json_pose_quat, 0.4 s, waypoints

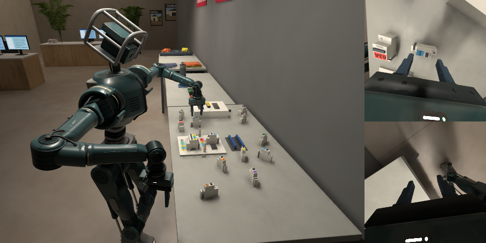R 330 -413 146, -1 -1 -100, -100 0 1, 58. L 356 513 104, 0 -1 -100, 90 43 0, 58. Base. Camera 534 -1012 752, -17 89 -42, 98 18 0
{"right": {"position": [0.330, -0.413, 0.146], "rotation": [0.005, 0.709, -0.706, -0.001], "gripper": 0.058}, "left": {"position": [0.356, 0.513, 0.104], "rotation": [0.003, 0.534, 0.845, -0.003], "gripper": 0.058}, "base": [0.000, 0.000, 0.000]}

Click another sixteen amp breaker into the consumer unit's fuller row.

{"right": {"position": [0.330, -0.413, 0.145]}, "left": {"position": [0.352, 0.511, 0.066], "rotation": [0.000, 0.523, 0.852, 0.002]}}
